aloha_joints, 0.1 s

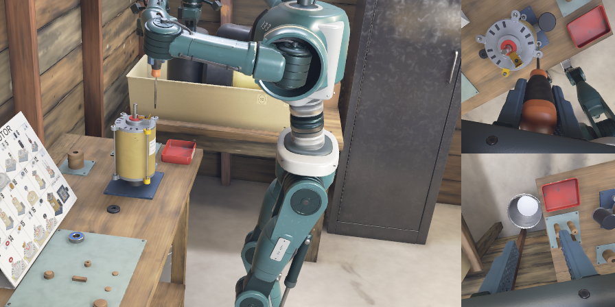R joints 119 69 -105 118 104 -97 48, 375 -305 384, -1 -1 -100, -1 100 -1, 50. L joints 96 5 -78 83 94 -103 -144, 433 -47 396, 1 0 -100, -68 -73 -1, 29. Torso joints 487. Base. Camera 67 1611 921, 7 -90 -43, -99 -11 7
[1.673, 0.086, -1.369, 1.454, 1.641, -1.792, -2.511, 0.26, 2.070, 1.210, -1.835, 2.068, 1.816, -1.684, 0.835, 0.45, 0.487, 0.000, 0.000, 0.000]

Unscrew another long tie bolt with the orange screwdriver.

[1.667, 0.088, -1.371, 1.461, 1.637, -1.787, -2.629, 0.01, 2.067, 1.212, -1.837, 2.070, 1.812, -1.680, 0.835, 0.45, 0.488, 0.000, 0.000, 0.000]
